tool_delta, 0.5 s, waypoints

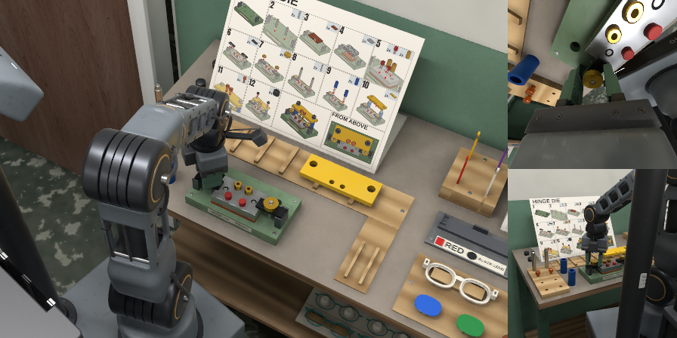R -74 1075 837, -1 100 0, 32 0 -95, 36. Base. Camera 1152, 1 78 62, 100 -1 0

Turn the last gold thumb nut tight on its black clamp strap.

R500500500500500454500 B500500500
